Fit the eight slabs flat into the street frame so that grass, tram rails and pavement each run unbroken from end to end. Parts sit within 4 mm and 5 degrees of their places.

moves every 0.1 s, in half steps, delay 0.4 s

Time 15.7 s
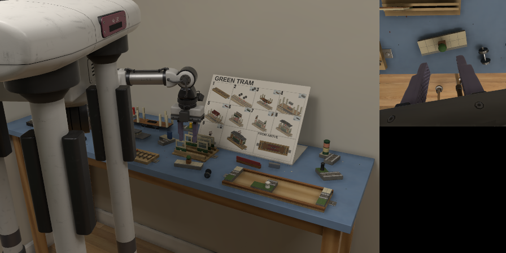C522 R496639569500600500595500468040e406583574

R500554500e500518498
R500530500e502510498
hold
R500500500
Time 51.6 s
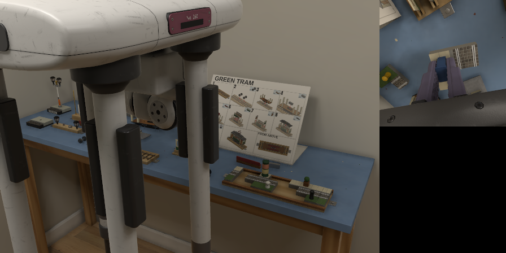C522 R479637625500600500428500431013e422584555

R607500400498492500500
R605500400500492500500e545498541
R605502401500492500500e556496546
R605502401500492500500e566496552
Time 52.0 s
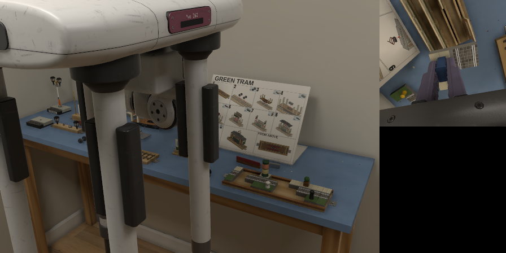C522 R498631607500600501431500427013e423581557

R605502401498492500500e579498553
R605500401498492500500e593494555
R605500401500490500500e603492555
R605500401500490500500e620494551
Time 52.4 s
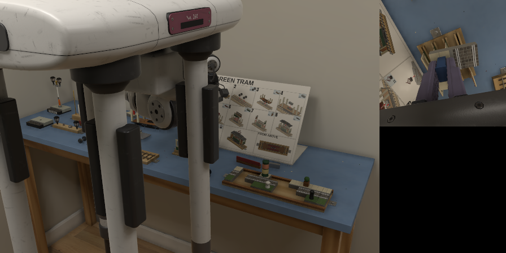C522 R516631590499600501435500424013e432581564

R603500401500492500500e629494544
R603500401500492498500e634490535
R605502401500492498500e646492524
R602506405500492500500e650494513
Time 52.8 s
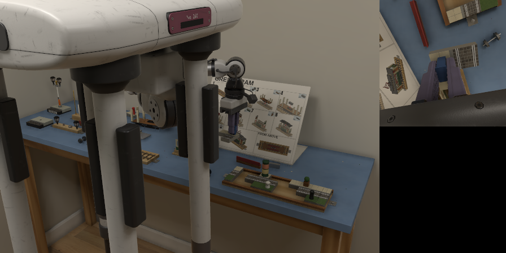C522 R540631568499600500440500420013e450580575

R593514414498492500500e637502501
R577526428e612508493
R551548453500496498500
R526574475
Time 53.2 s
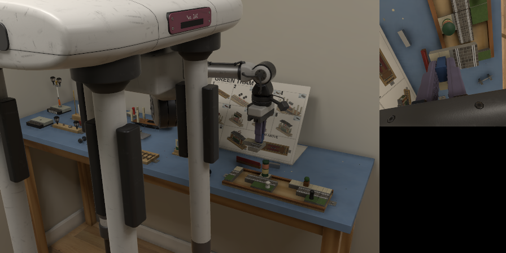C522 R560632548500600501445501417013e477578583

R507590493
R502584500
R498554502
hold
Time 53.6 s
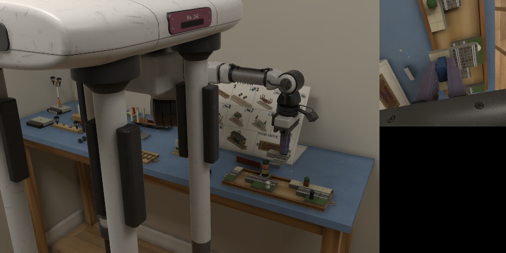C522 R576637533499600500448500415013e501579582

hold
hold
hold
R502502500498500500500
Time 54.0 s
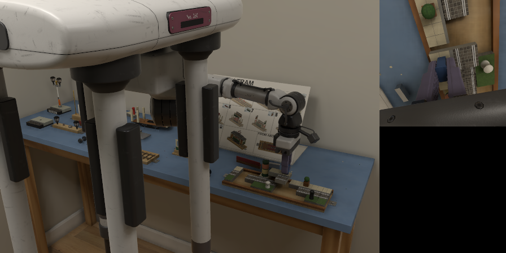C522 R577652532500600500448500414013e502588582

R504506501499500496500e494500501
R504510501
R502512500501500496500
R500512500
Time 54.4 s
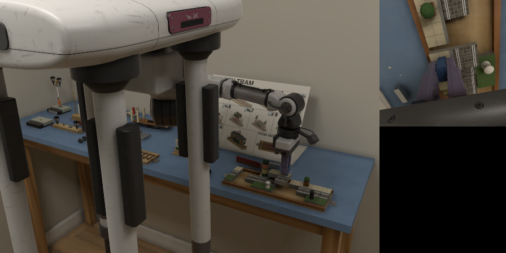C522 R577653532500600500448500414013e502588582

R500512500
R500510500
R500510500
R500510500
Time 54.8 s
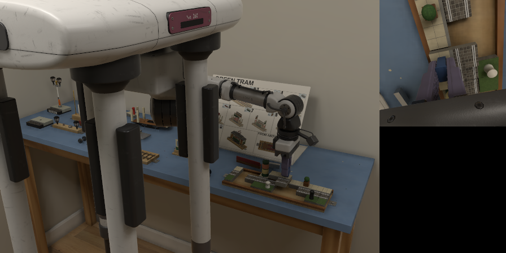C522 R578655532502600500449501414013e501589582

R500512500
R500512500
hold
hold
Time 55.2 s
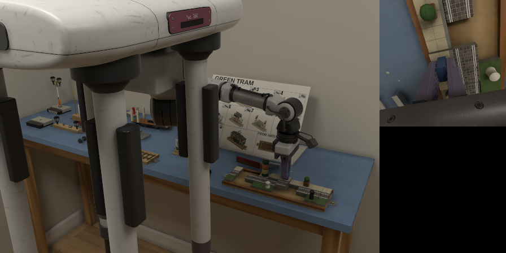C522 R578657532502600500449501414013e501590582

R500500500
hold
hold
hold
R500500500500500500511
